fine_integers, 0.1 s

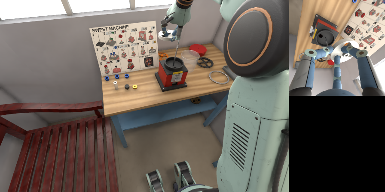R 595 -98 325, 34 -1 -94, 94 -3 34, 23, tips 0 -19 145, 17 12 147, -16 11 146. Base. Camera 63 189 619, 59 -17 -79, -28 -96 0
59541,-9750,32481,20655,19958,3469,2348,0,-1893,14533,1675,1208,14655,-1624,1106,14585,0,0,0

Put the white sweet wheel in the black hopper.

57945,-13545,32993,20501,19803,3745,869,0,-657,13971,0,-10,13659,-14,22,13633,24,-2,1
